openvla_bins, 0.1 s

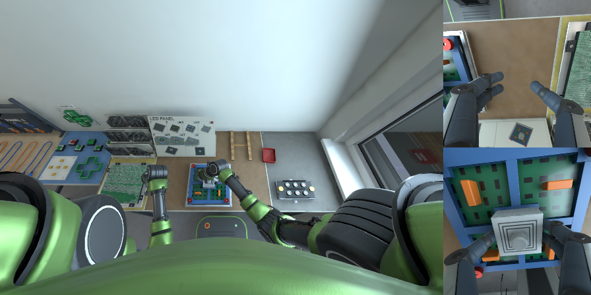R -82 210 921, 2 51 86, 100 0 -2, 62, tips 0 -37 144, 12 42 146, -12 42 146. L -352 213 843, 0 50 87, -99 -13 7, 44, tips 0 31 145, 12 -30 147, -12 -30 146. Base. Head 0 60. Camera 1815, 0 -50 -87

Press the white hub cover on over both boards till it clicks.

128 128 128 128 128 128 125 128 126 128 128 129 127 128 129 127 128 128 128 128 128 128 89 128 128 128 128 128 128 128 128 128 128 128 128 128 128
